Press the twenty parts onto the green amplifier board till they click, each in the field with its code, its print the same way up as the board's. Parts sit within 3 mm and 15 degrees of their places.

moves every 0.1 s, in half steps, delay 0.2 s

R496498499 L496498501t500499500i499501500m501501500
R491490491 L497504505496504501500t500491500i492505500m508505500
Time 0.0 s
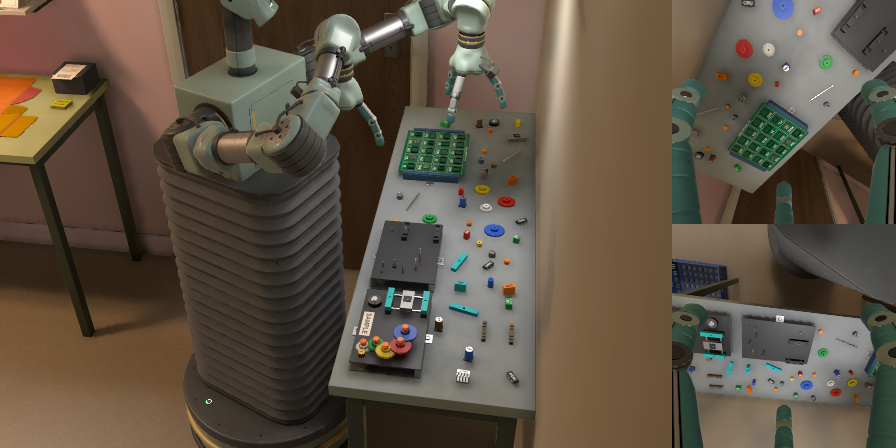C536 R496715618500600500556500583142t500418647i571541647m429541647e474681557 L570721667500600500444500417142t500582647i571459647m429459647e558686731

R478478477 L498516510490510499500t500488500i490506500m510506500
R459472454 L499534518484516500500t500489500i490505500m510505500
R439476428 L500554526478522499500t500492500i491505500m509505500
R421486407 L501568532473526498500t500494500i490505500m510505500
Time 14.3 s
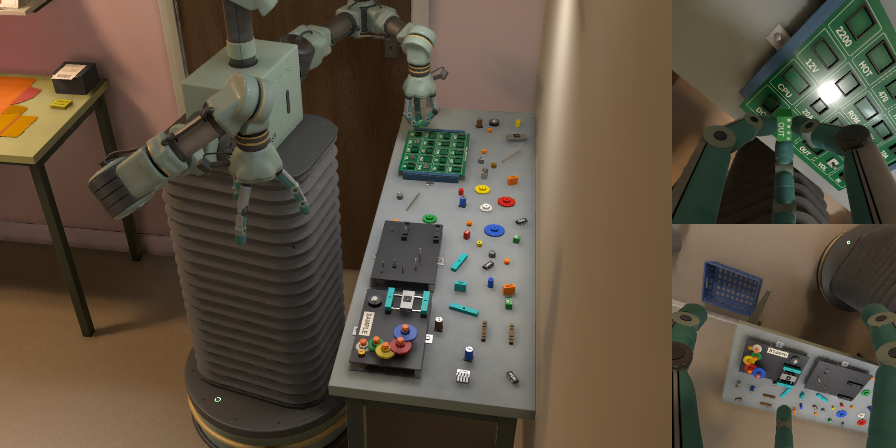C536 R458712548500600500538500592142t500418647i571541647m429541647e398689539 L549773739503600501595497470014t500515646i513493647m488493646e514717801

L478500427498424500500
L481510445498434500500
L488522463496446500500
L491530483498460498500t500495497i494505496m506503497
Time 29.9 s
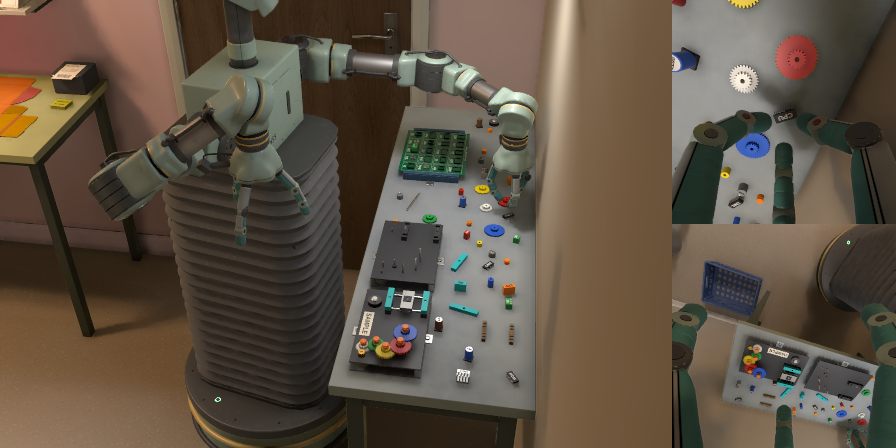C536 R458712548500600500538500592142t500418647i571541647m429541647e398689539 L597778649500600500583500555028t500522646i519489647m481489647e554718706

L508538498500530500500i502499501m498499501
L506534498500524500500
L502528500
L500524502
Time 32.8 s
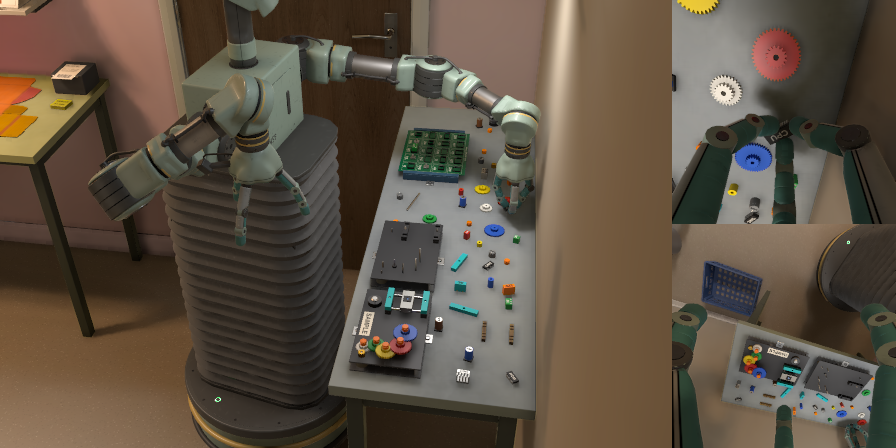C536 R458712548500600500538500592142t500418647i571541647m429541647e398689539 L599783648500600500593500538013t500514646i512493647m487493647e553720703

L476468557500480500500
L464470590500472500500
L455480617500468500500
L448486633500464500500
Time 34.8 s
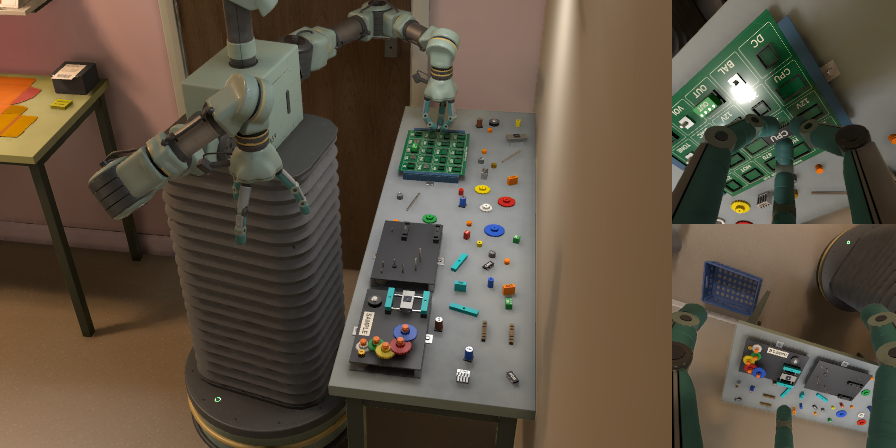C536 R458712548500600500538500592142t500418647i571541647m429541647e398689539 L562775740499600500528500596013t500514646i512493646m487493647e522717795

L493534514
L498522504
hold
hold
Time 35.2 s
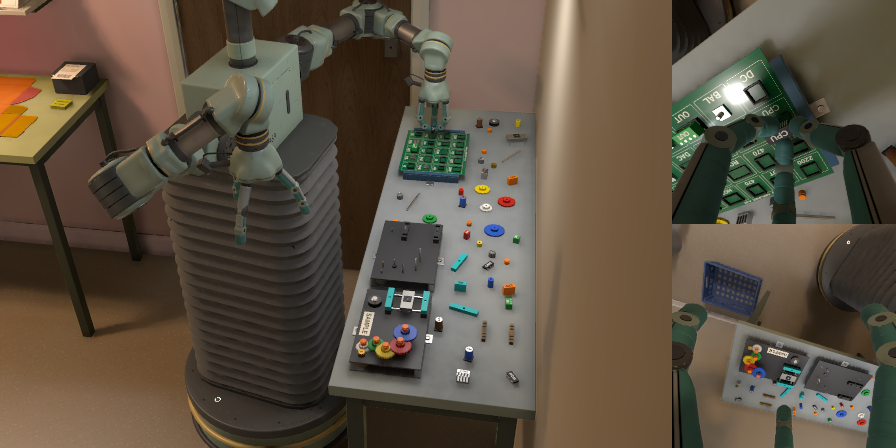C536 R458712548500600500538500592142t500418647i571541647m429541647e398689539 L560781747499600500520500598013t500514646i512493646m487493647e515717800

hold
hold
L498498500i492503496m508502496
L498498498
L498498496
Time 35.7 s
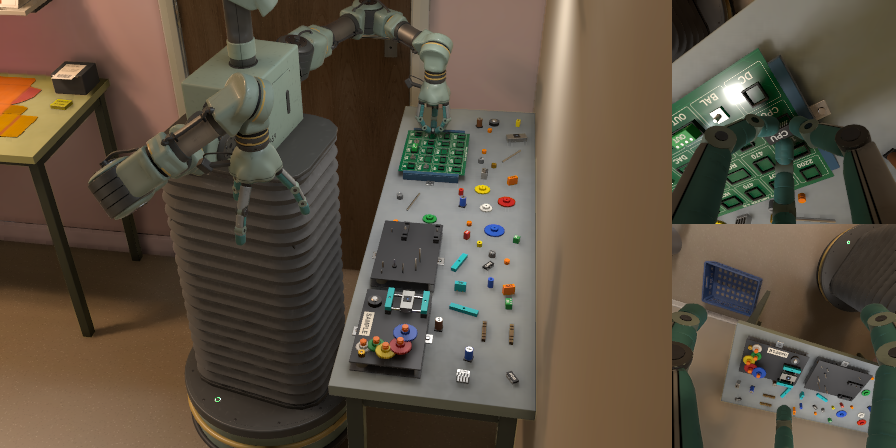C536 R458712548500600500538500592142t500418647i571541647m429541647e398689539 L560781747499600500520500598013t500514646i512493646m487493647e515717800

hold
hold
hold
L496502502502500500500
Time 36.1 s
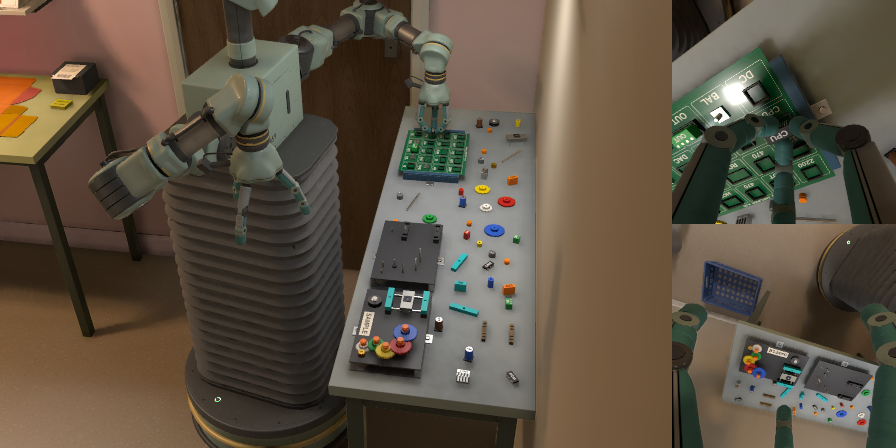C536 R458712548500600500538500592142t500418647i571541647m429541647e398689539 L560781746499600500520500598013t500514646i512493646m487493646e515717800

L496506502
L496508502
hold
L498504500
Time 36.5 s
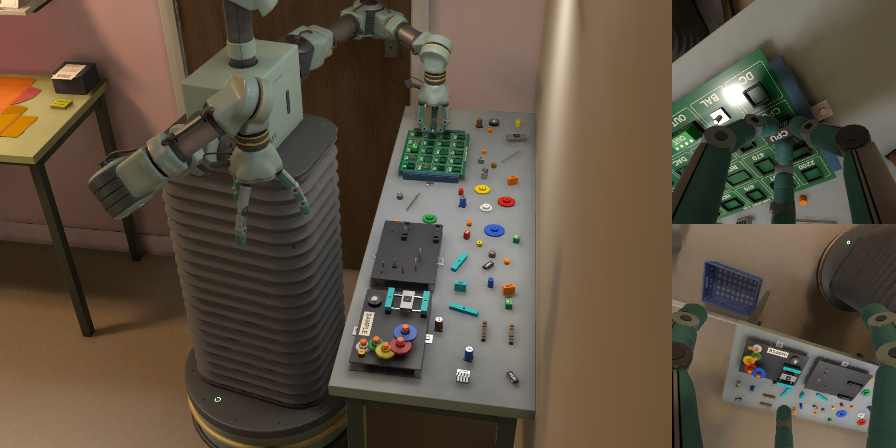C536 R458712548500600500538500592142t500418647i571541647m429541647e398689539 L560782746499600501520500598013t500514646i512493646m487493646e515717800

hold
hold
hold
hold
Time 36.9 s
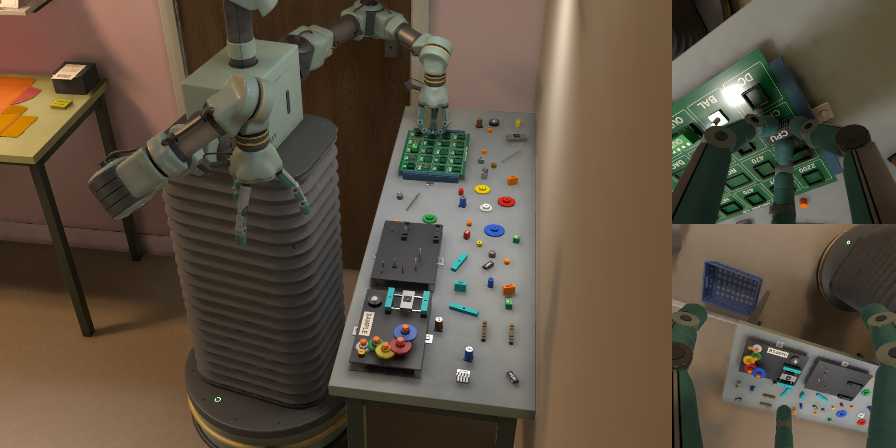C536 R458712548500600500538500592142t500418647i571541647m429541647e398689539 L560783746499600501520499598013t500514646i512493646m487493646e515718800

Lt500497499i494502498m506502498
Lt500499499i498501499m502501499
Lt500501500i501500500m499500500
Lt500502500i502499500m498499500
Lt500503500i502498500m498498500
hold
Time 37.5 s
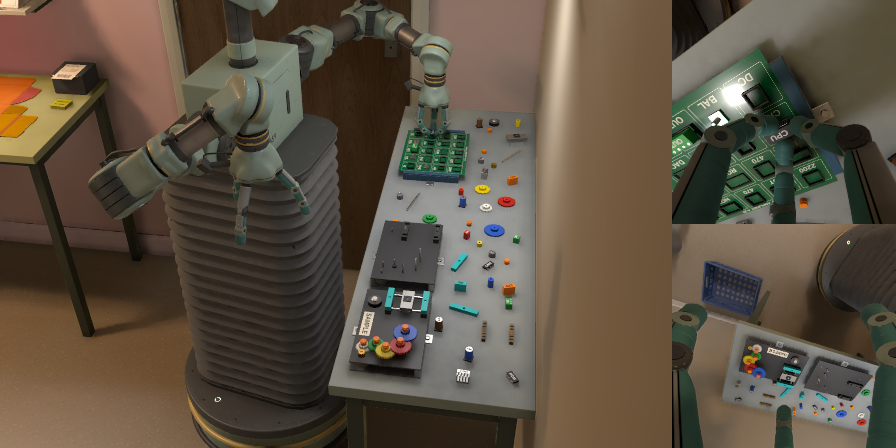C536 R458712548500600500538500592142t500418647i571541647m429541647e398689539 L560783746499600501520500598015t500515646i513493647m487493646e515718800

Lt500501500m499499500
hold
hold
L498490502
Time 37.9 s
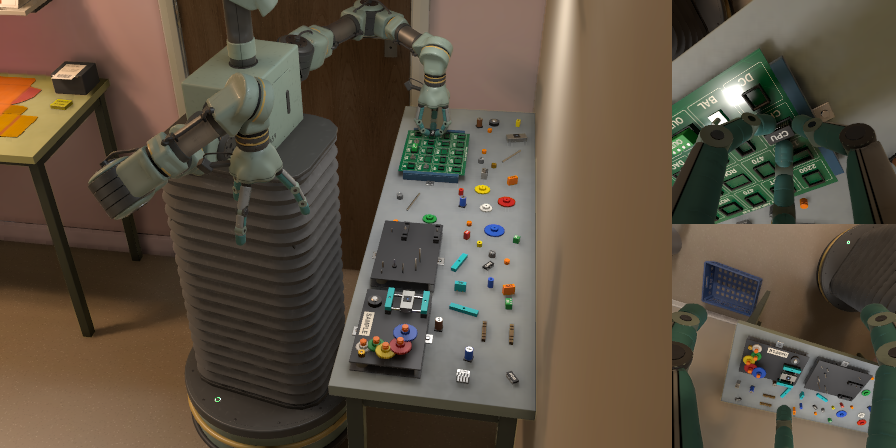C536 R458712548500600500538500592142t500418647i571541647m429541647e398689539 L560783746499600501520499598019t500517646i515491647m484491646e515718800

L498484502i499501499
L498480502t500497499i495503497m505502498
L498480500t500496499i494504498m505503498
L498484498t500496501i497502501m503502501
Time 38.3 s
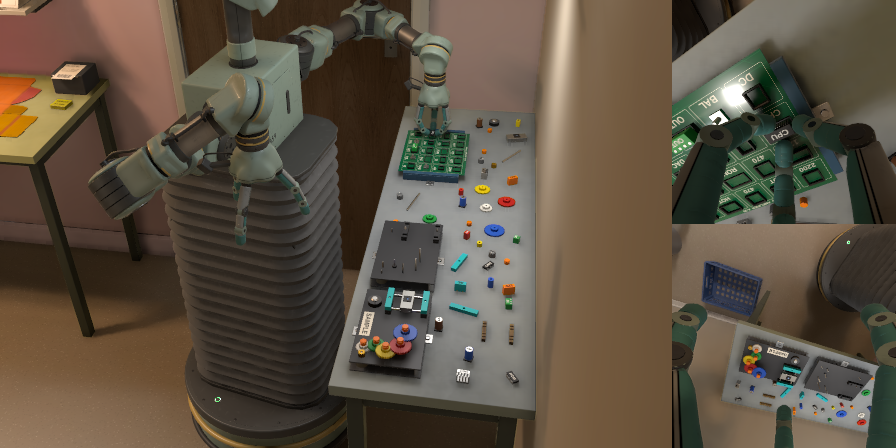C536 R458712548500600500538500592142t500418647i571541647m429541647e398689539 L560782746499600501520499598019t500517646i515491647m484491646e515717800

L498486498m501501502
L498490496t500497501i498501501m502501501
L498492496t500495500i496502500m504502500
L498494496t500494500i496502500m505503500
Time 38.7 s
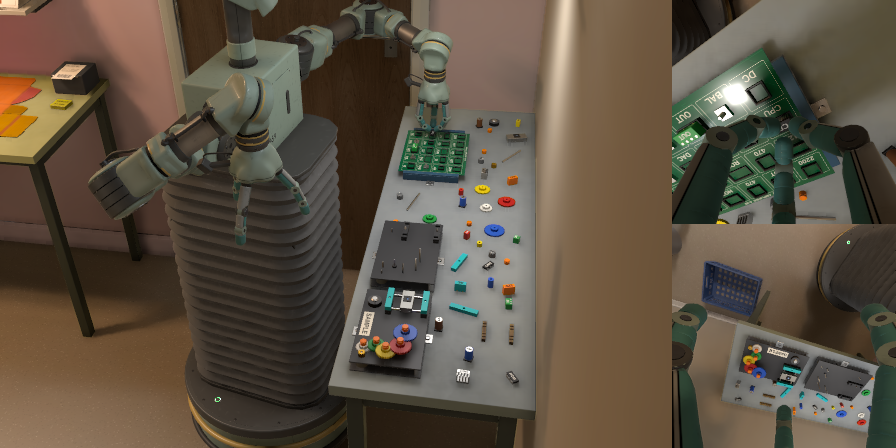C536 R458712548500600500538500592142t500418647i571541647m429541647e398689539 L560780746499600501519499598011t500514647i511494646m488493646e515717800

L498496496t500495500i496502500
L498500496t500495500i496502500m505503500
L496502496498500498500t500499499i499501499m502501499
L496506498t500495498i495504497m506503497
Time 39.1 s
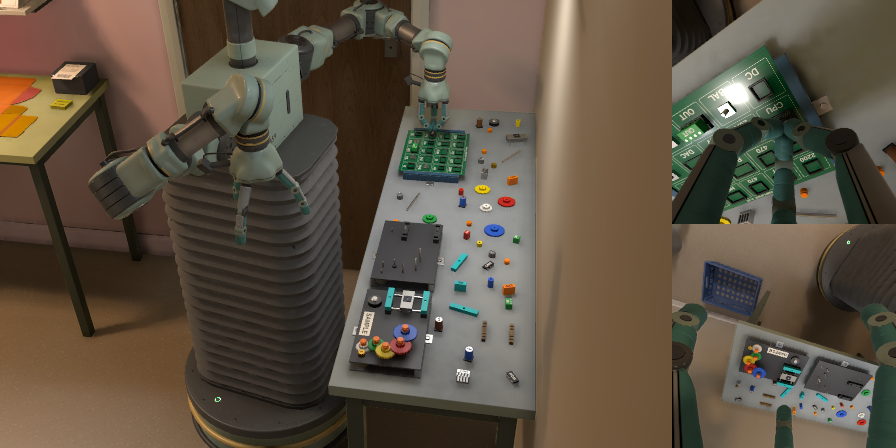C536 R458712548500600500538500592142t500418647i571541647m429541647e398689539 L560779745499600501520499598001t500508647i507496647m492495647e516717800

L496510500t500494497i494504496m506504496
L498514502500500500500i494504497
L498516502t500495498
L500520502
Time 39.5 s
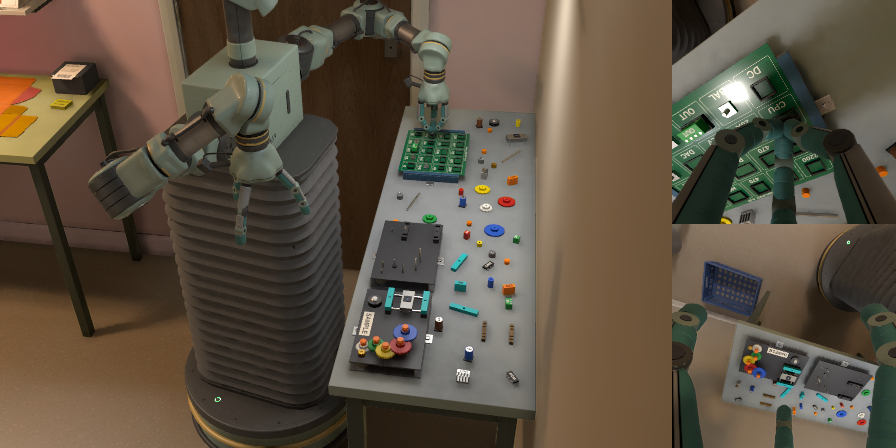C536 R458712548500600500538500592142t500418647i571541647m429541647e398689539 L559780745500600500520500598000t500507647i507496647m493496647e515717800

L500526500t500493497i492505496m508505496
L500530502
L500534502
hold
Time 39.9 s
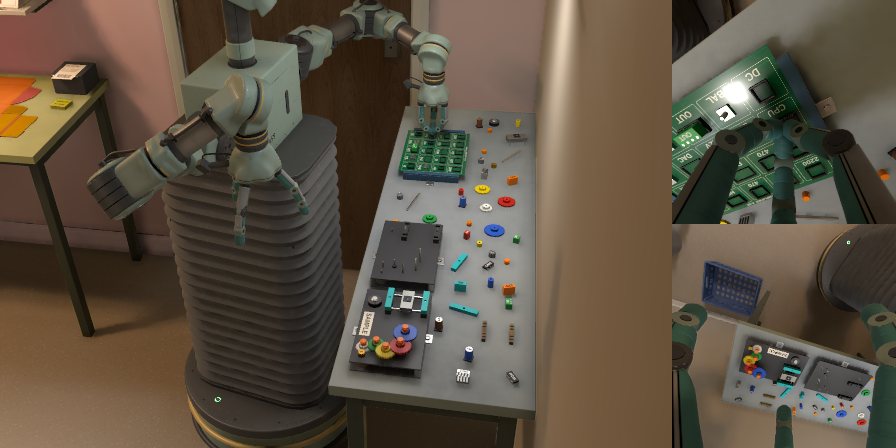C536 R457712548500600500538500592142t500418647i571541647m429541647e399689539 L559781745500600500519500598000t500506647i506496647m493496647e516717800

hold
L500534502
hold
hold
L500514502
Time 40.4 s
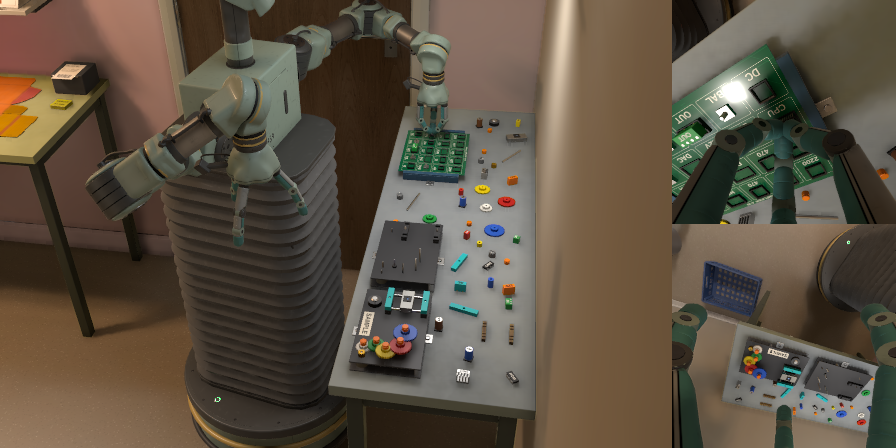C536 R457712548500600500538500592142t500418647i571541647m429541647e399689539 L559781745501600500519500598000t500506647i506496647m493496647e516718800

L500494502500502502500
L500472502500506502500t500499498i497502497m503502497
L504452502500512498500t500508499i505498499m495497499
L521444509498522496500t500513500i511494500m489494500
L543452517498532492500t500513500
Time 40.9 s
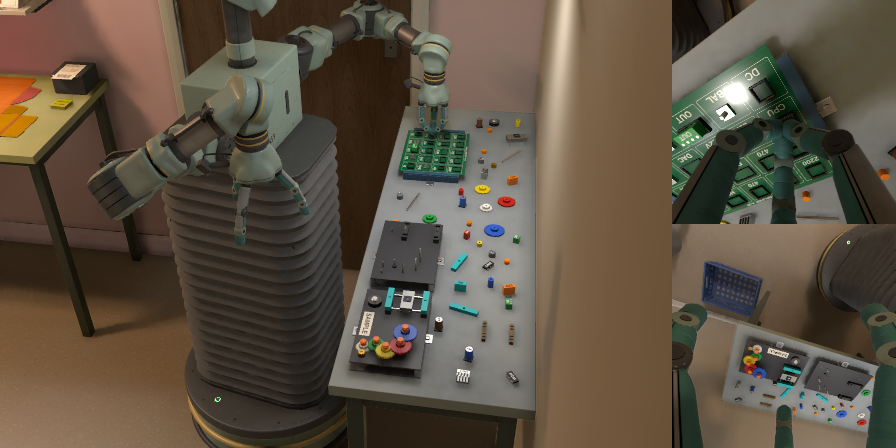C536 R458712548500600500538500592142t500418647i571541647m429541647e399689539 L560781745500600501520500598000t500507647i506496647m493496647e516717799

L571466524498540492500i508495501
L588480529501544490500t500503500m496498500
L598488532501544490500i502499500
L600494534503546490500
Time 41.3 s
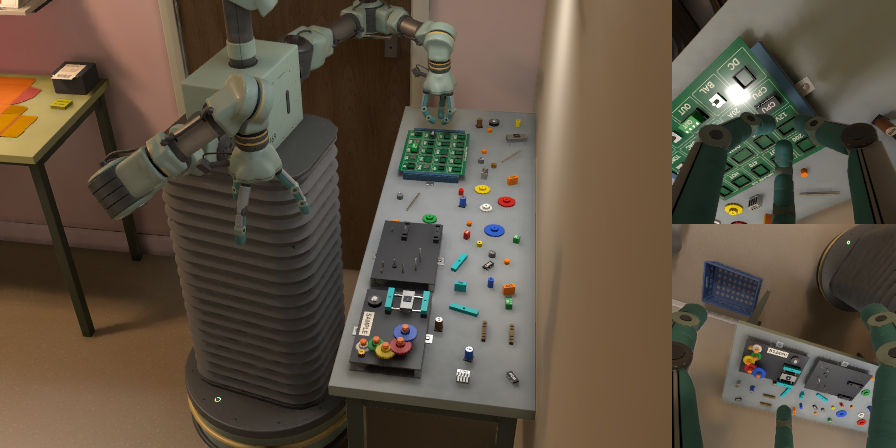C536 R458712548500600500538500592142t500418647i571541647m429541647e398689539 L568773748503600499538499592024t500521646i517490647m483490647e518716798

L598494534503546490500
L598494534503546490500
L598494534503546488500
L598496532505546488500
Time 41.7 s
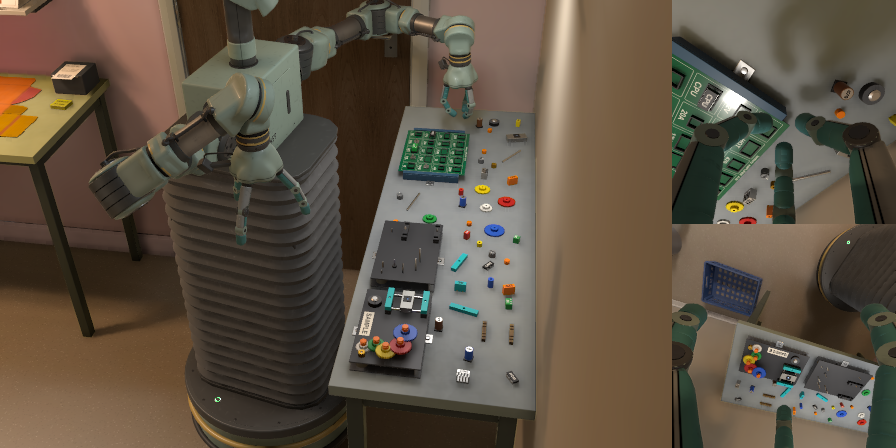C536 R458712548500600500538500592142t500418647i571541647m429541647e398689539 L582772752507600499558497582026t500521647i518490647m482490646e522716795

L598496532505546488500
L596498532505546488500
L594500532505544488500
L590500532507542488500
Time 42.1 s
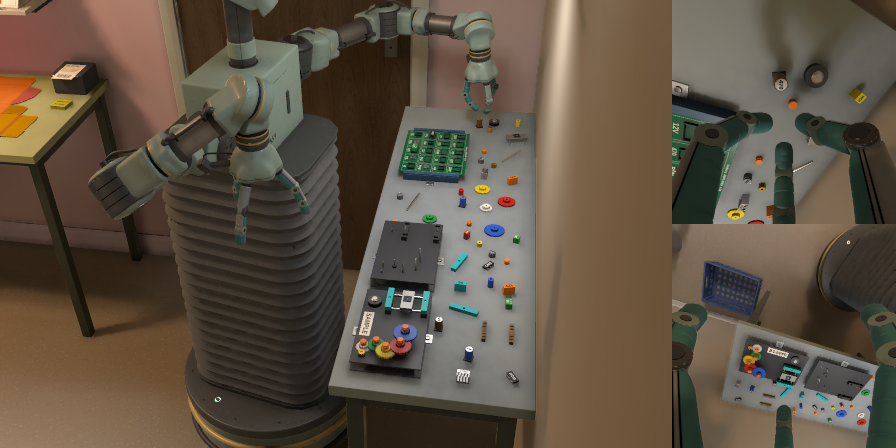C536 R458712548500600500538500592142t500418647i571541647m429541647e398689539 L599771758512599498577492564026t500521647i518490647m482490646e528717789

L579504527507538490500
L565510522507532490500
L541520515504526492500
L521528509504518494500
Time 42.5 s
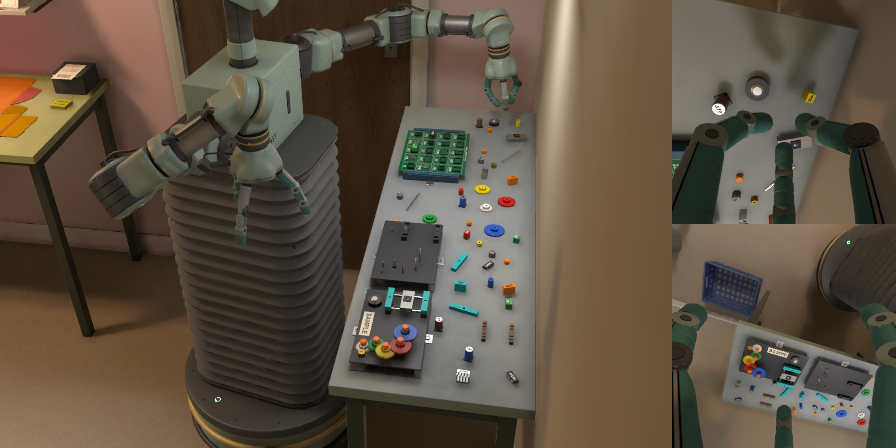C536 R458712548500600500538500592142t500418647i571541647m429541647e398689539 L615772763517598496589486543026t500521647i518490647m482490646e536717781

L506522502502512496500
L498512502
hold
hold
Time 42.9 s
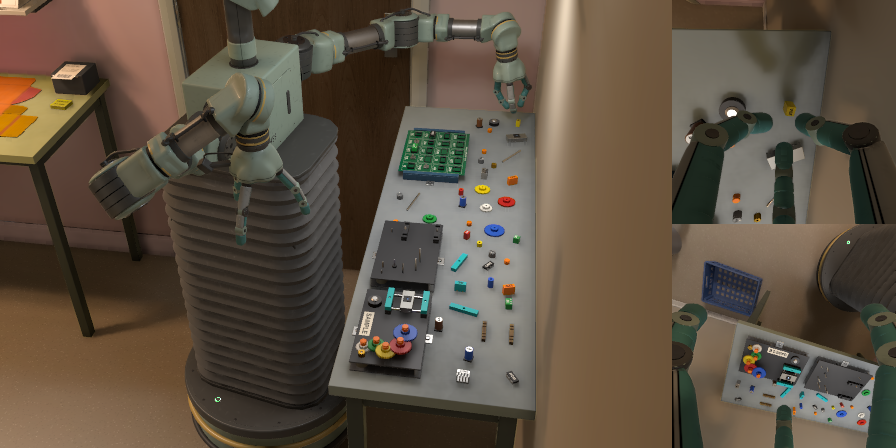C536 R458712548500600500538500592142t500418647i571541647m429541647e398689539 L621776764520598496593482531026t500521647i518490647m482490646e539719777

hold
L506510498
L514522497
L520532493
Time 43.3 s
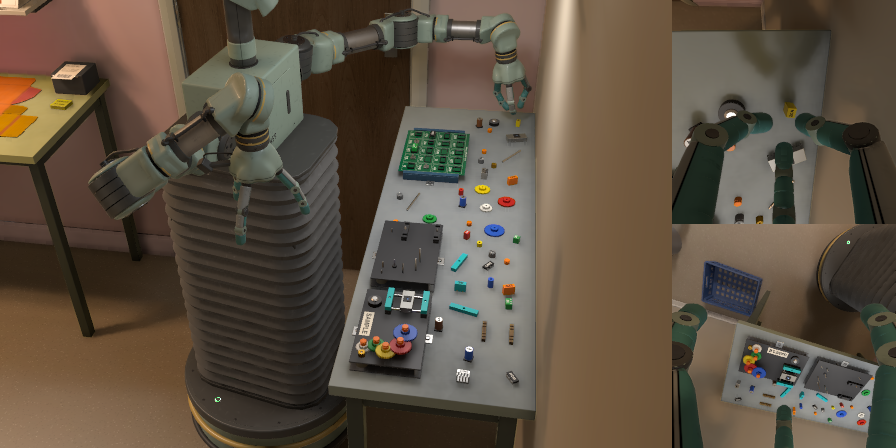C536 R458712548500600500538500592142t500418647i571541647m429541647e398689539 L620777764520598496594482530026t500521647i518490647m482490646e539719777

L520534493
L514534495
L506534498
L500528500
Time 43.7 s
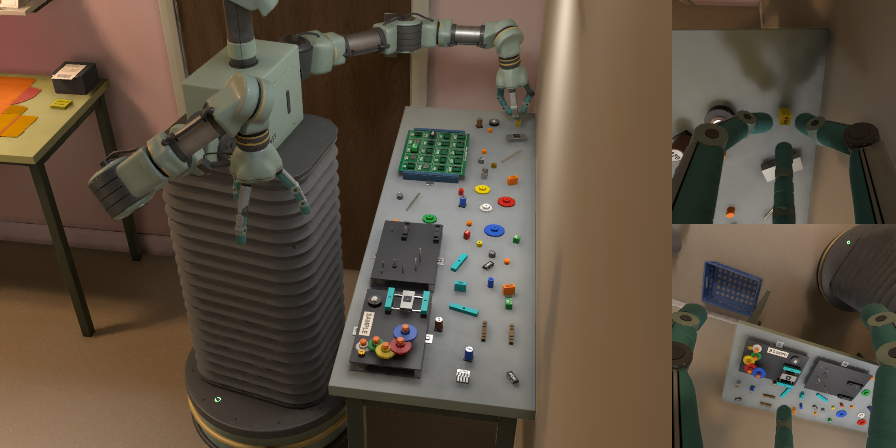C536 R458712548500600500538500592142t500418647i571541647m429541647e398689539 L623781764520598496594482531026t500521647i518490647m482490646e541721773

L498522502
hold
hold
hold
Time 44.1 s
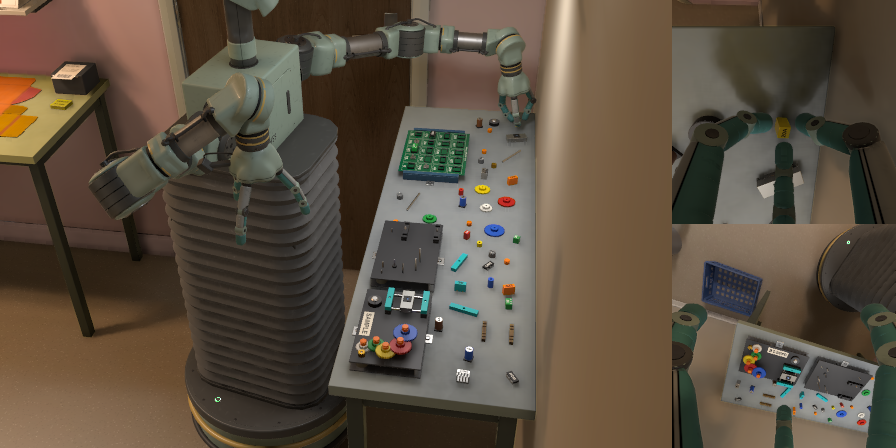C536 R458712548500600500538500592142t500418647i571541647m429541647e398689539 L625787764520598496593482531026t500521647i518490647m482490646e542724771

Lt500496500i496502500m503502500
Lt500495500m504502500
Lt500495500i495503500m504502500
Lt500495500i495503500m504502500
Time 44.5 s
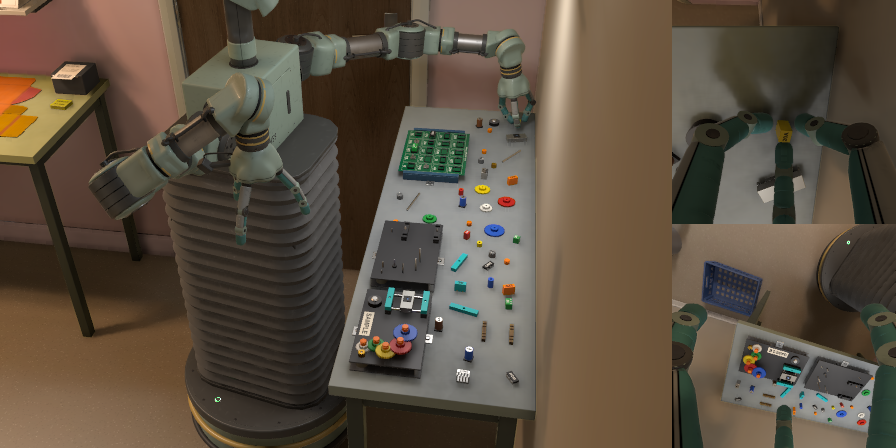C536 R458712548500600500538500592142t500418647i571541647m429541647e398689539 L625788764520598496593482531023t500519647i517490647m483490646e542724771

Lt500495500i495503500m504502500
Lt500495500i495503500m504502500
Lt500498499i497502498m502501499
Lt500496497i493504495m506504496
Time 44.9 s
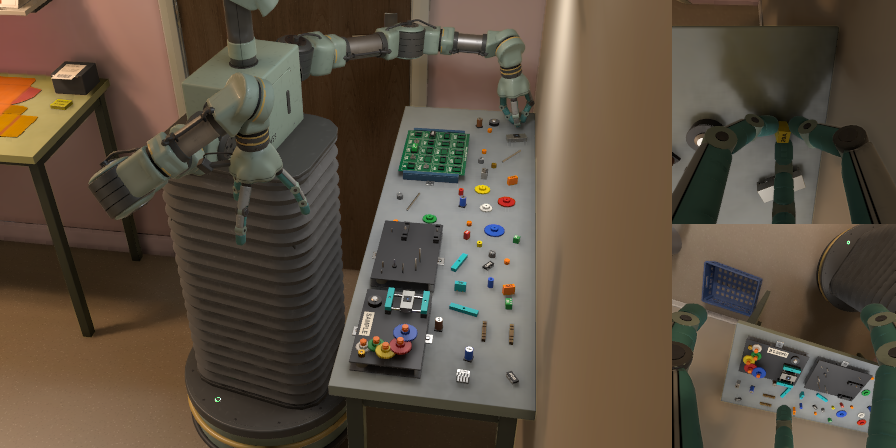C536 R458712548500600500538500592142t500418647i571541647m429541647e398689539 L625787764520598496593482531013t500514647i512493647m487492647e542724771

Lt500495497i492505495m507505496
L498490500t500495497i493504496
L498480500m506504497
L498466500
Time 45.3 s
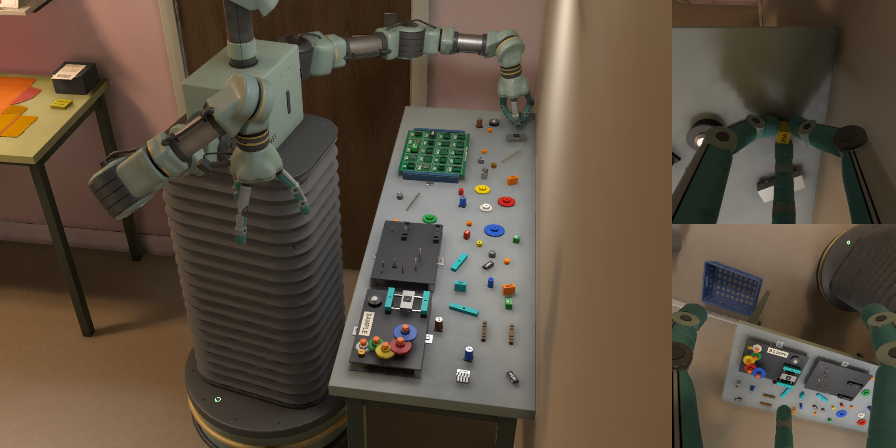C536 R458712548500600500538500592142t500418647i571541647m429541647e398689539 L625787764520598496593482531011t500513646i511493646m487493646e542724771

L496460500
L496468500
hold
hold
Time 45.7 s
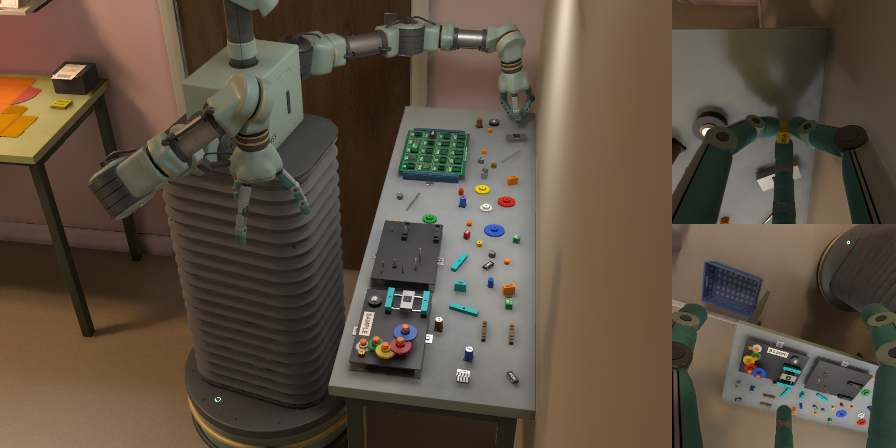C536 R458712548500600500538500592142t500418647i571541647m429541647e398689539 L625783764520598496593482531011t500513646i511493646m487493646e542722771

L498496500
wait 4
L496496500
hold
hold
hold
L490486497502516500500
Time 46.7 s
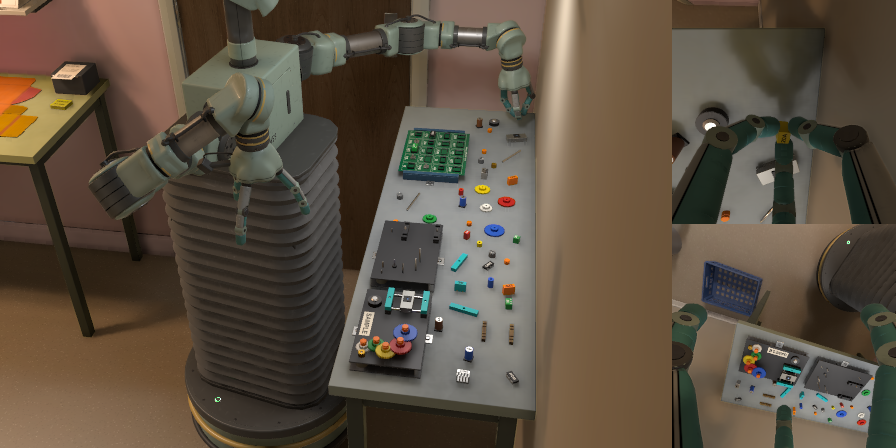C536 R458712548500600500538500592142t500418647i571541647m429541647e398689539 L624781763520598496593482531011t500513646i511493646m487493646e542721771

L480476493506532502500
L463472484512554505500
L447476477514568505500
L432482472516580507500
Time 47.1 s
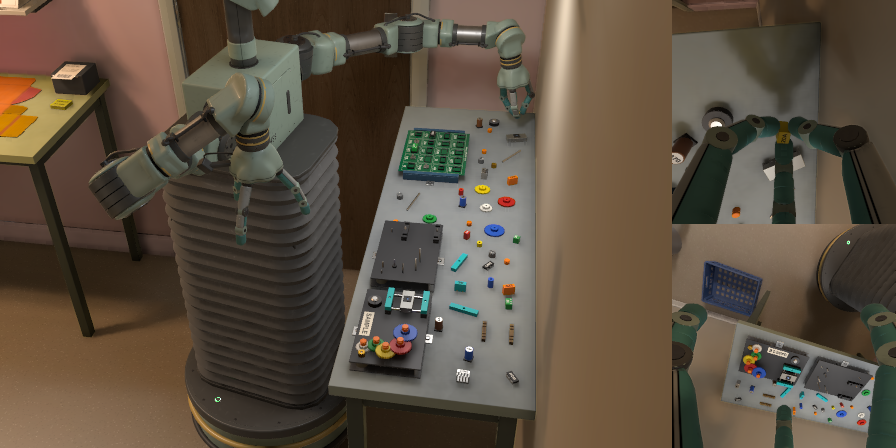C536 R458712548500600500538500592142t500418647i571541647m429541647e398689539 L623780763519598496596482521011t500513646i511493646m487493646e542720772

L424484467515586509500
L420488467515592511500
L420490465513592511500
L420490465511594511500i494504497
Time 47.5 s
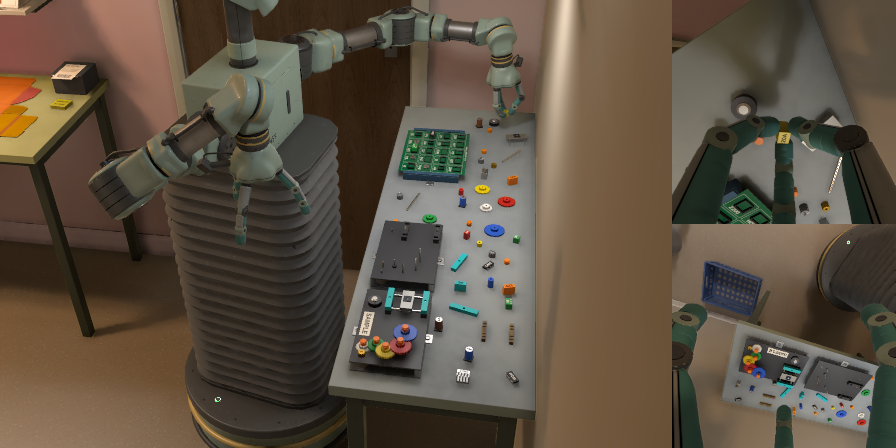C536 R458712548500600500538500592142t500418647i571541647m429541647e398689539 L611777757513599498594487469011t500513646i511493646m487493646e536717781

L418490465509594511500
L418490465509594511500
L418490465507594512500
L420490465505592512500
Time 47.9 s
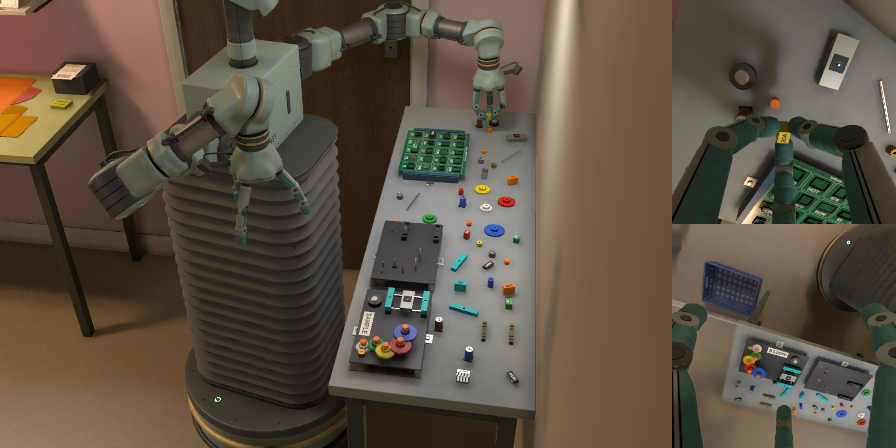C536 R458712548500600500538500592142t500418647i571541647m429541647e398689539 L599776752507600499570494429011t500513646i511493646m487493646e533715785

L420490465503592512500
L420492465501594512500
L420492465501594512500
L420492465499594514500e494486504
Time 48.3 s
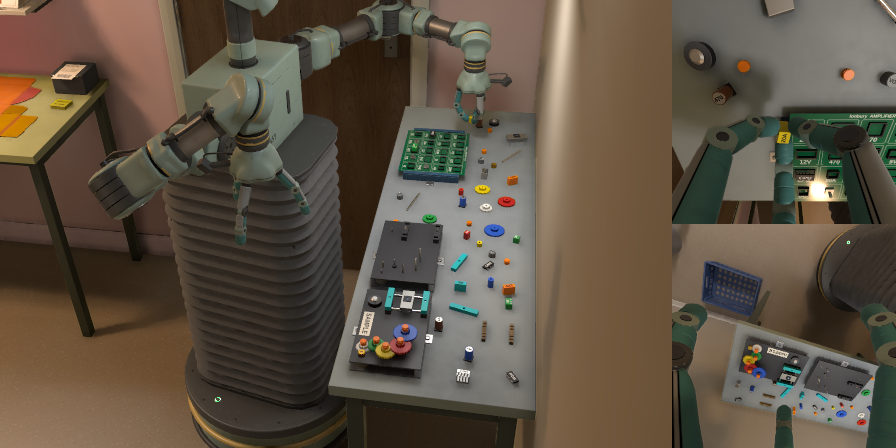C536 R458712548500600500538500592142t500418647i571541647m429541647e398689539 L585774746500600500518500402011t500513646i511493646m487493646e529713789

L420492465499594514500e496482502
L420494465497594516500e498486502
L420496465495592514500
L424498467493588514500
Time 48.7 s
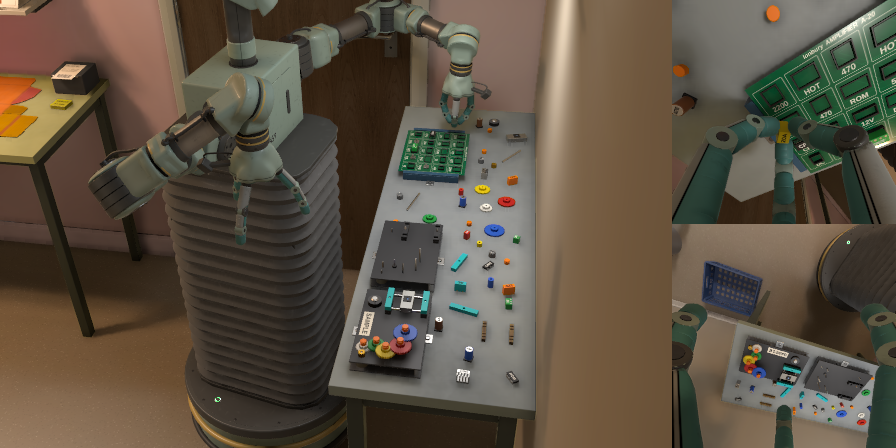C536 R458712548500600500538500592142t500418647i571541647m429541647e398689539 L571773740493600502465500406011t500513646i511493646m487493646e527711790

L430502470493582514500
L445510479493570512500
L463520484493560512500
L480530493494542508500
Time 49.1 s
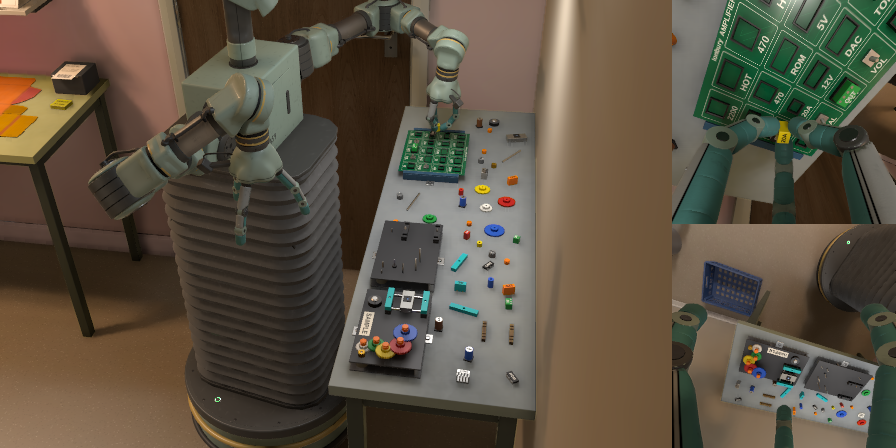C536 R458712548500600500538500592142t500418647i571541647m429541647e398689539 L561774735488599504429494429011t500513646i511493646m487493646e527710791

L490534497496530506500
L496524500
L498512502
hold
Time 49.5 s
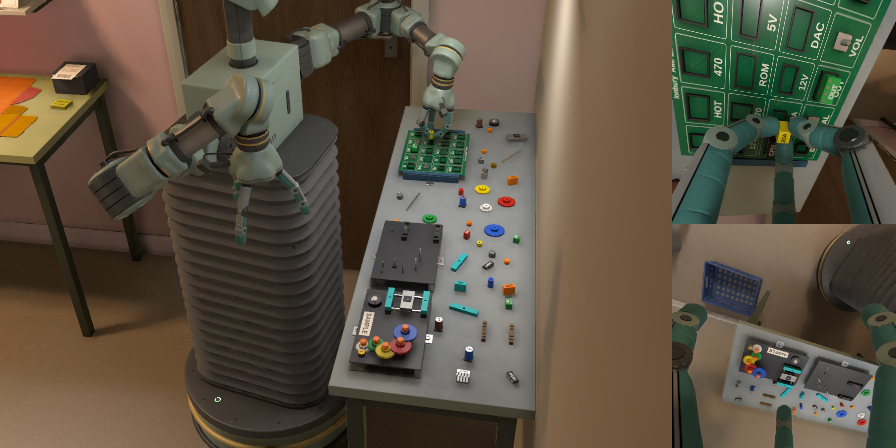C536 R458712548500600500538500592142t500418647i571541647m429541647e398689539 L557779734484599504415488449011t500513646i511493646m487493646e528712790

hold
hold
L498498500i495505497m507504496
hold
L498502500498498500500
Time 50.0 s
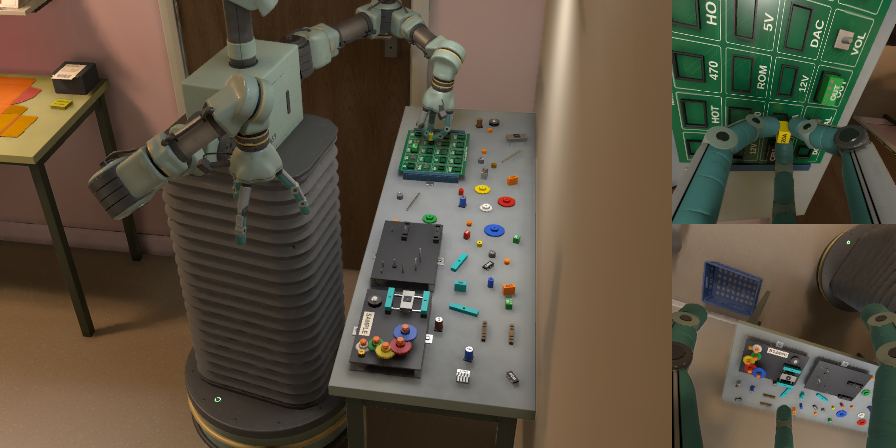C536 R458712548500600500538500592142t500418647i571541647m429541647e398689539 L557780734484599504414488450011t500513646i511493646m487493646e528712790

L500506500494498500500
L500508502
L498508502t500495498i494503497m505505497
L498508502
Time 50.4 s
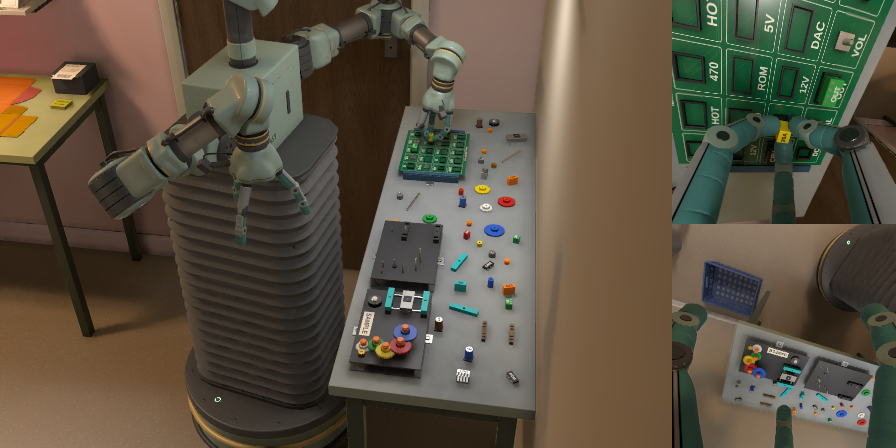C536 R458712548500600500538500592142t500418647i571541647m429541647e398689539 L557780734484599503414488450011t500513646i512494646m488493646e528712790

L498506500
hold
L498502500
hold
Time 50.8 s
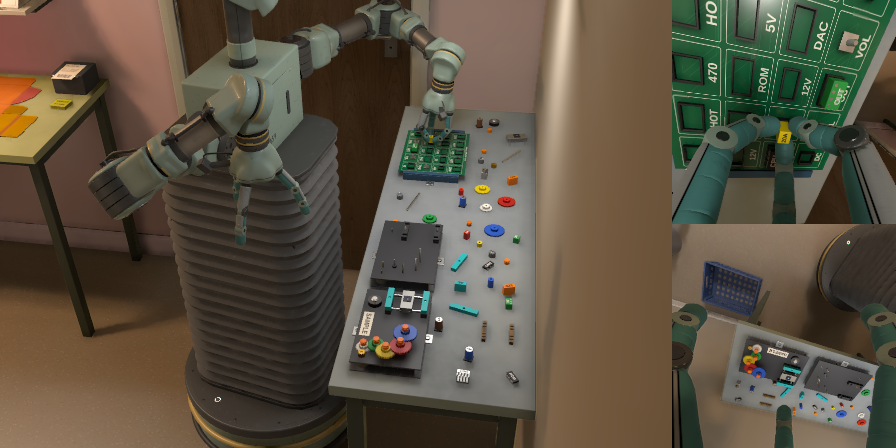C536 R458712548500600500538500592142t500418647i571541647m429541647e398689539 L557782734484599501415487450011t500514646i511494646m488493646e527713790

Lt500497499i497502498m504503498
Li496503498
Lt500496498m505503497
Lt500498499i498502499m503502499
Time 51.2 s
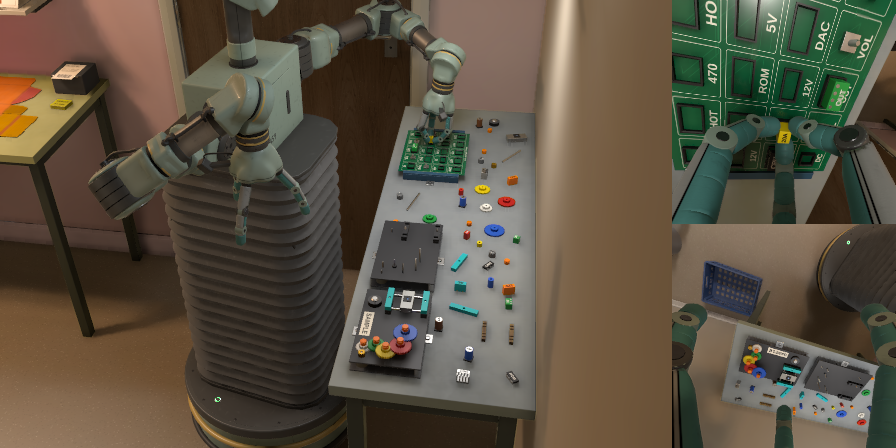C536 R458712548500600500538500592142t500418647i571541647m429541647e398689539 L557782734484599501415487450012t500514646i511494646m487493646e527713790

Lt500499500i499500500m501500500
Lt500502500i501499500m499499500
Lt500503500i503499500m498499500
hold
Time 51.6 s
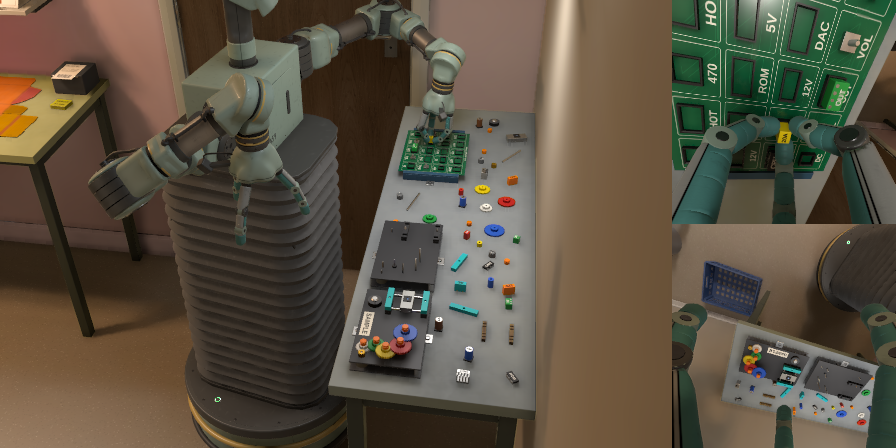C536 R458712548500600500538500592142t500418647i571541647m429541647e398689539 L557782734484599501414487450012t500514647i511494646m487493646e527713790

hold
Lt500501500i502499500
hold
L500492502i501499500
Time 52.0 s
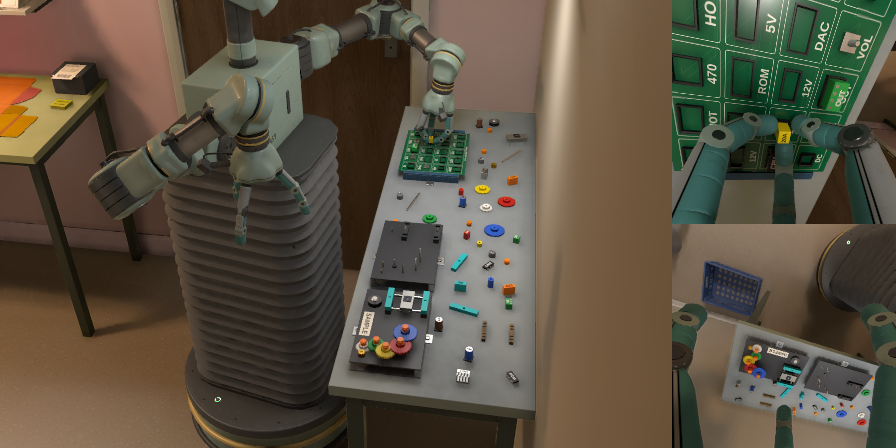C536 R458712548500600500538500592142t500418647i571541647m429541647e398689539 L557782734484599501414487450017t500517647i514493646m485492646e527713790

L498482502
L498472502t500498499i497501499m503501499
L498468500t500494498i493503497m507504497
L498472500500500496500t500495500i496502500m504502500
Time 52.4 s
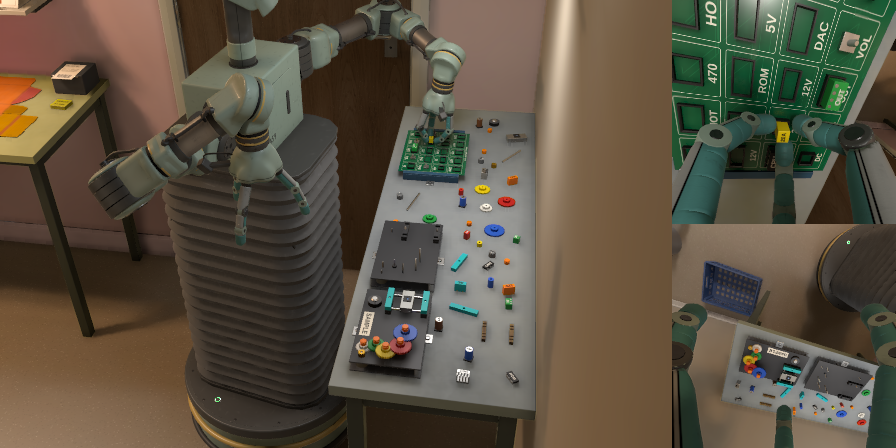C536 R458712548500600500538500592142t500418647i571541647m429541647e398689539 L557781734484599501414487450019t500517647i515492646m485492646e527713790

L498478500499500490500
L498486502499500486500t500498501i499501502m501501502
L496492502499500484500t500496501i497502501m503502501
L496498504499500482500t500496500i496502500m504502500
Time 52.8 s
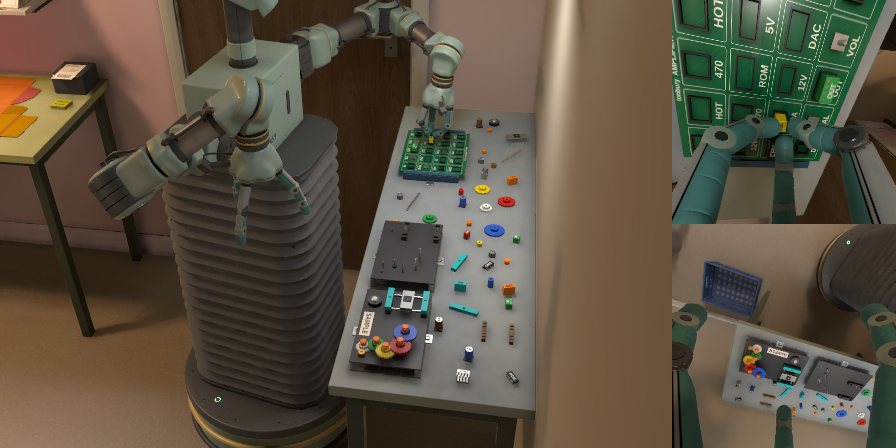C536 R458712548500600500538500592142t500418647i571541647m429541647e398689539 L557777734486599501414488450009t500512646i511494646m489494646e526712791

L496504504499500480500t500495500i495503500m505503500
L496506502499500484500t500495500i495503500m505503500
L498510502499500490500t500497500i497502500m503501500
L498512500t500495498i494503497m506504497
